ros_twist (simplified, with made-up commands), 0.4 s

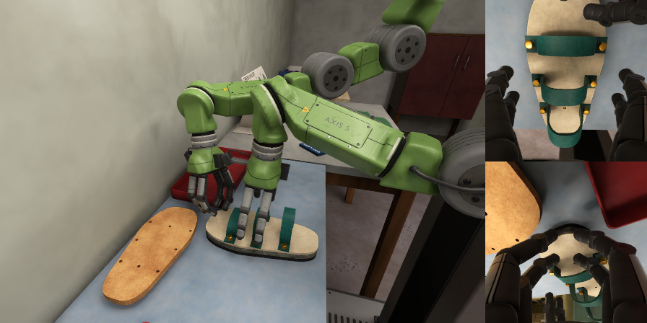R 482 95 830, -21 22 -95, -49 -87 -10, 19, tips 18 -17 146, 18 17 146, -18 17 146, -18 -17 147. L 369 116 853, 7 0 -100, 0 -100 0, 126, tips 18 74 147, 18 -74 147, -18 -73 147, -18 73 147. Base. Camera 285 569 1224, 23 -85 -47, -96 -27 2

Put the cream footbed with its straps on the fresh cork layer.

right_twist: {linear: {x: 0.000, y: 0.000, z: 0.000}, angular: {x: 0.00, y: 0.00, z: 0.00}}
right_gripper: {position: 0.019}
right_thumb: {thumb_x: 0.000, thumb_y: 0.000, thumb_z: 0.000}
right_index: {index_x: 0.000, index_y: 0.000, index_z: 0.000}
right_middle: {middle_x: 0.000, middle_y: 0.000, middle_z: 0.000}
right_ring: {ring_x: 0.000, ring_y: 0.000, ring_z: 0.000}
left_twist: {linear: {x: -0.008, y: 0.001, z: 0.001}, angular: {x: 0.01, y: 0.15, z: 0.00}}
left_gripper: {position: 0.126}
left_thumb: {thumb_x: 0.000, thumb_y: 0.000, thumb_z: 0.000}
left_index: {index_x: 0.000, index_y: 0.000, index_z: 0.000}
left_middle: {middle_x: 0.000, middle_y: 0.000, middle_z: 0.000}
left_ring: {ring_x: 0.000, ring_y: 0.000, ring_z: 0.000}
cmd_vel: {linear: {x: 0.000, y: 0.000}, angular: {z: 0.000}}
